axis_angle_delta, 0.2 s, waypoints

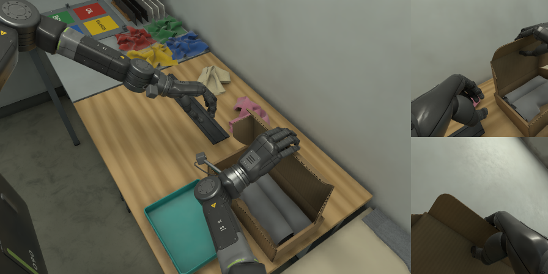R 637 -29 242, 94 -1 -34, 34 0 94, 28, tips 15 27 124, 21 70 126, 4 70 125, -13 70 122, -28 70 109. L 558 202 184, 23 -46 -86, -92 18 -35, 19, tips 15 -30 124, 21 -64 126, 4 -65 125, -12 -65 122, -27 -67 109. Base. Camera 204 -342 841, 36 55 -76, 84 -54 0

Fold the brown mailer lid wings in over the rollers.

right position: 0.0 -0.1 -0.9; rotation: 0.52 0.86 0.00 2.0; gripper: 3.0; thumb: 0.0 -0.3 0.0; index: 0.0 0.0 0.0; middle: 0.0 0.0 0.0; ring: 0.0 0.1 0.0; little: -0.2 -0.7 0.0
left position: 0.2 0.0 -0.1; rotation: 0.07 0.99 -0.08 0.1; gripper: 1.9; thumb: 0.0 0.0 0.0; index: 0.0 0.0 -0.1; middle: 0.0 0.0 0.1; ring: 0.0 0.0 0.0; little: 0.0 -0.1 0.0
base: 0.0 0.0 0.0
